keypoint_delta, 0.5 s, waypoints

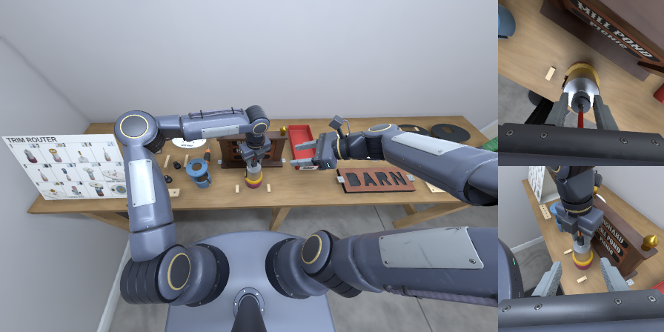R 160 441 337, -73 62 29, 37 0 93, 60. L 21 567 393, -1 100 -1, 88 1 47, 37. Base. Head -3 56. Camera 729, 0 83 55, 100 0 0

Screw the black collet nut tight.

R500500500 L499499499453500532551501472 B500500500
